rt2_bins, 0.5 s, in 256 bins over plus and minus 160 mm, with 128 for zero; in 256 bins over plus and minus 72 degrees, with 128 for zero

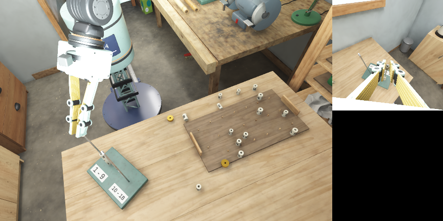R 690 -144 304, 45 -49 -74, -74 -67 0, 14. Camera 1100 46 805, -57 12 -81, 36 93 -12

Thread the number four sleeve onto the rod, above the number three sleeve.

0 128 128 67 128 128 128 255
